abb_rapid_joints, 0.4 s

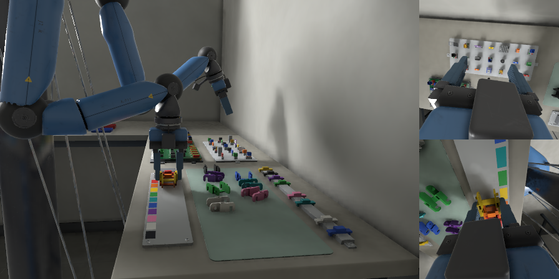R joints -26 -18 125 0 -107 110, 295 -109 42, 0 0 -100, -99 -11 0, 46. L joints 23 8 122 0 -105 -23, 492 391 182, 39 16 -91, 3 -99 -16, 94. Torso joints 761. Base. Camera 368 -916 278, 4 98 -17, 100 -4 2
T_ROB_R: MoveAbsJ [-26.4,-17.6,124.9,0.0,-107.1,110.2], vmax, fine, tool0;
T_ROB_R: g_MoveTo 45.5;
T_ROB_L: MoveAbsJ [23.1,7.9,122.0,0.0,-105.1,-23.1], vmax, fine, tool0;
T_ROB_L: g_MoveTo 94.0;
Set_torso [761.4];
Set_base [0.0,0.0,0.0];

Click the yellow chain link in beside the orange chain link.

T_ROB_R: MoveAbsJ [-26.4,-18.1,121.3,0.0,-103.0,110.2], vmax, fine, tool0;
T_ROB_R: g_MoveTo 35.6;
T_ROB_L: MoveAbsJ [23.0,7.9,121.9,0.0,-105.0,-23.0], vmax, fine, tool0;
Set_base [0.1,0.1,0.0];
